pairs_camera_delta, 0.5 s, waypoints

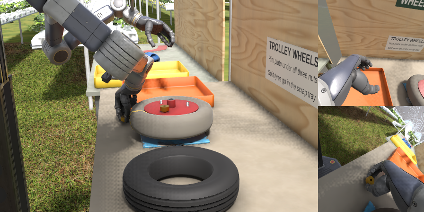R -118 40 1383, 3 96 29, -45 -25 86, 19, tips 15 31 124, 24 64 125, 6 65 125, -10 43 56, -22 42 50. L 13 -246 1558, 32 87 -38, -92 20 -34, 63, tips 15 -8 124, 21 -86 125, 4 -86 125, -12 -87 122, -28 -89 109. Base. Camera 457, -3 -96 -29

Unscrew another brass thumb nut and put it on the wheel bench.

R: position x=+1 y=+9 z=+2 rotation rx=+0.2 ry=+1.1 rz=-0.1 grip=-15 thumb thumb_x=+1 thumb_y=+14 thumb_z=-5 index index_x=-2 index_y=-7 index_z=-2 middle middle_x=+0 middle_y=-7 middle_z=-3 ring ring_x=+0 ring_y=+0 ring_z=+0 little little_x=+0 little_y=+0 little_z=+0 | L: position x=+0 y=+0 z=+0 grip=+1 thumb thumb_x=+0 thumb_y=+0 thumb_z=+0 index index_x=+0 index_y=+0 index_z=+0 middle middle_x=+0 middle_y=+0 middle_z=+0 little little_x=+0 little_y=+0 little_z=+0 | base forward=+0 left=+0 turn_left=+0.0
